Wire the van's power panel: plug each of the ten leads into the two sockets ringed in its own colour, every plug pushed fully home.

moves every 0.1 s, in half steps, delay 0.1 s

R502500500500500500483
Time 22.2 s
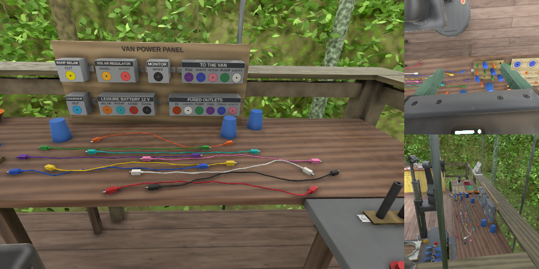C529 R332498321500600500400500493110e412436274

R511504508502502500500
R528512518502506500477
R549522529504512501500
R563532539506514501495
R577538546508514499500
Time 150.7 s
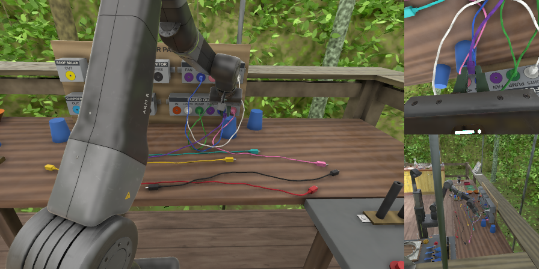C529 R524586450504585553400500507013e481486350

R458518557502472500500
R455516549502484500500
R459516539
R466512530
R477508521
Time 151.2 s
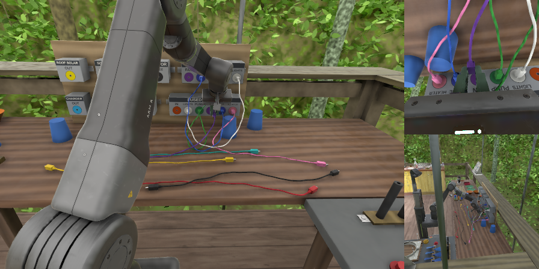C529 R515591461498585553400500497013e480492359

R489502511
R496500501
R498498498500498500500
hold
R500498498500500500500
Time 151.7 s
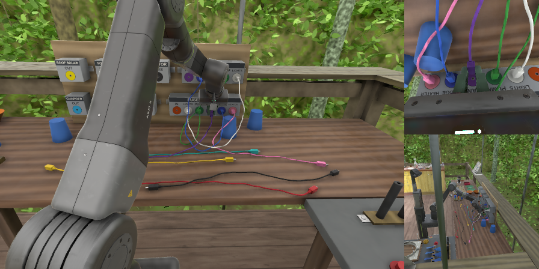C529 R514591462498585553400500496013e479493360

hold
R499498508
R497498524
R496498530
R497498526
R497498520
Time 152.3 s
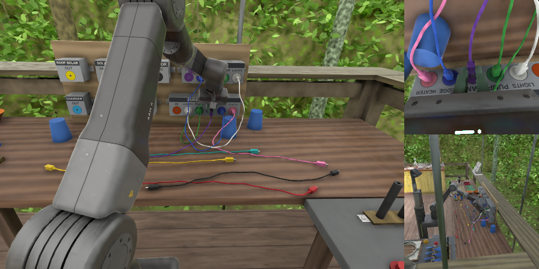C529 R513592468498585553400500496013e479496363

R498498516
R498498514
R498498518502500500500
R499500520504500501500
R499502522506500499500
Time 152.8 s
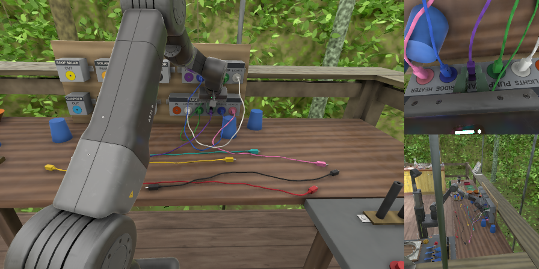C529 R513591471497585552400499496013e479498366

R499502520
hold
hold
R501500508
R500498502502500500511
R500498500
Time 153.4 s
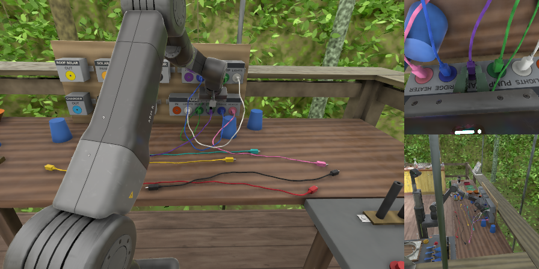C529 R513591471497585553400499496013e479498366

hold
hold
hold
hold
R499494494
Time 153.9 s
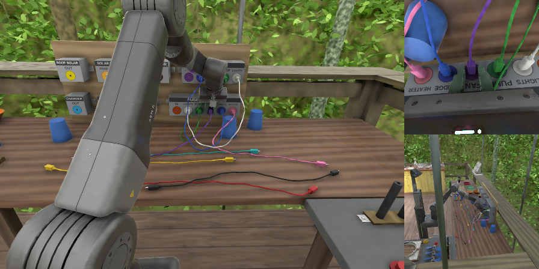C529 R513592472497585553400499496024e479498366

R500482484
R500468470
R501462444
R501464419
R503468402
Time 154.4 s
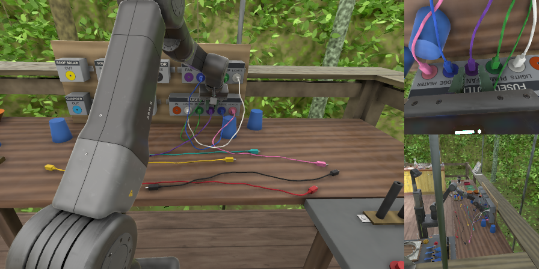C529 R514586463498584554400500496024e478490356

R502472395
R500476393
R492476394
R459476412498490500500
R422478433498480500500
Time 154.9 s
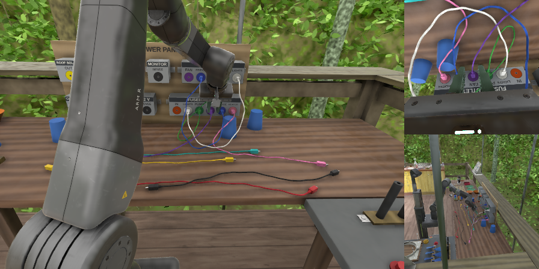C529 R513579436497584554400500495024e474477334

R400484450498470500500
R391486455500466500500
R390492461500464500500
R388496463500462500500
R388500465500462500500
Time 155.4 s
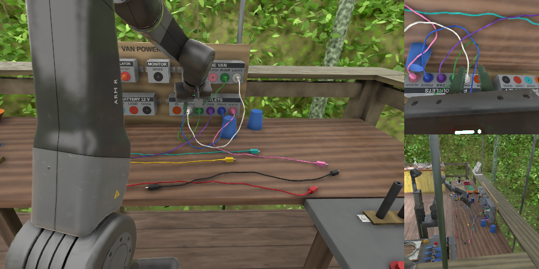C529 R486575423483585551405500468024e466472322

R388502465500464500500
R387506467500464502500
R389510469498462502500
R391514469498462500500
R389516471500464500500
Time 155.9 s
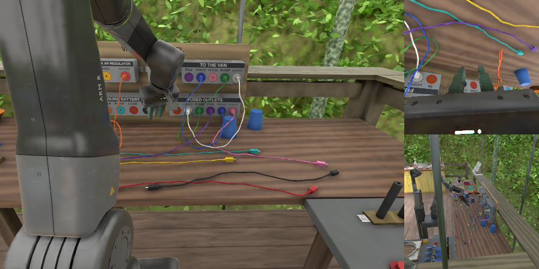C529 R456577415467585542422500438024e461471317

R389520473500464502500
R390524477500464502500
R392528480500464502500
R393532482500464500500
R395536486500464500500
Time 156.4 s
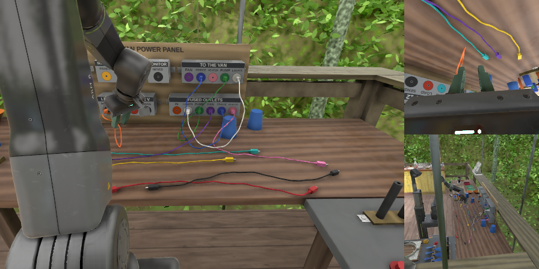C529 R424585408455585527449500414024e454472322

R396540490500462502500
R398546493500464502500
R404550497500464500500
R415552499500464500500
R431554501500464502500
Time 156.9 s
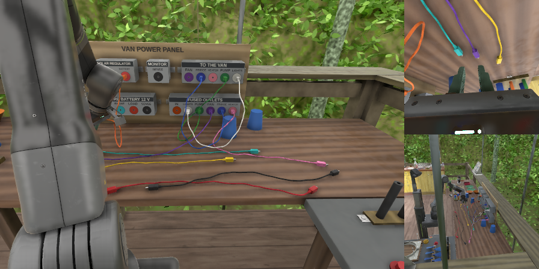C529 R398597407449585510480500402024e442479337

R453548502500468502500
R474538501500474500500
R490520499500486500500
hold
hold
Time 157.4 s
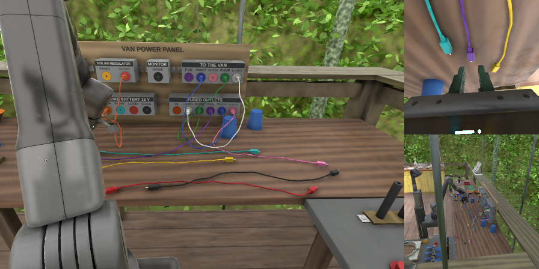C529 R391606407447585500499500400024e436485346

hold
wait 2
R500508498
R500518498500498500500
R502528498
R502532498502498500500
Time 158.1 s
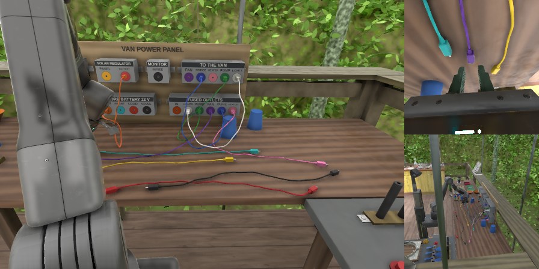C529 R391608407447585500500499400024e435487349

R502526498
R500514498
R502510498
R502508498
hold
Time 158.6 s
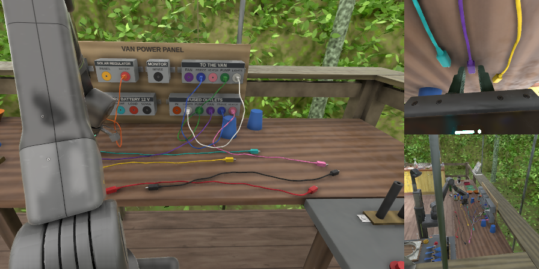C529 R391614407447585500500500400024e434489352

hold
R500498498500500500476
hold
hold
hold
hold
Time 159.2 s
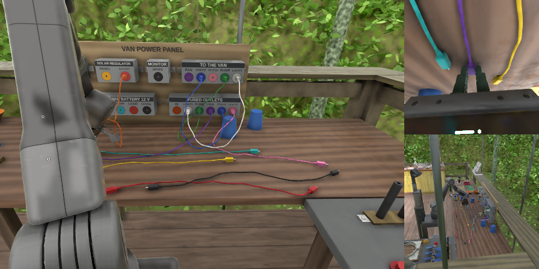C529 R391615407447585500500500400014e434489352

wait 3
R508480497
R518460498500502500500
R538444499500510500500
R556438501500520500500
R572436505500530500500
